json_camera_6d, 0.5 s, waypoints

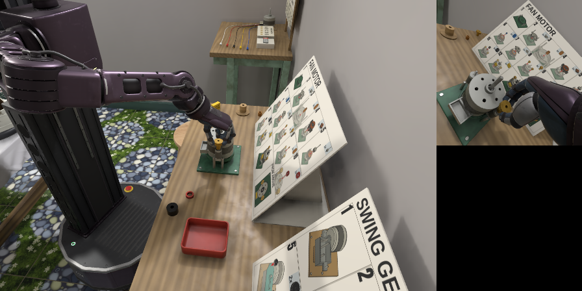R 1 -13 757, -1 78 62, 98 -10 14, 18, tips 12 24 104, 20 55 106, 5 54 105, -8 34 51, -18 34 46. Base. Camera 578, 0 -78 -63
{"arm": {"position": [0.001, -0.013, 0.757], "rotation": [-0.174, -0.616, 0.768, 0.985, -0.103, 0.141], "gripper": 0.018, "thumb": [0.012, 0.024, 0.104], "index": [0.020, 0.055, 0.106], "middle": [0.005, 0.054, 0.105], "ring": [-0.008, 0.034, 0.051], "little": [-0.018, 0.034, 0.046]}, "base": [0.000, 0.000, 0.000]}

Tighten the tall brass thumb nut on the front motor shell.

{"arm": {"position": [0.001, -0.012, 0.757], "rotation": [0.770, -0.399, 0.499, 0.638, 0.488, -0.595], "gripper": 0.003, "thumb": [0.015, 0.030, 0.103], "index": [0.019, 0.050, 0.104], "middle": [0.006, 0.053, 0.105], "ring": [-0.008, 0.034, 0.051], "little": [-0.018, 0.034, 0.046]}, "base": [0.000, 0.000, 0.000]}
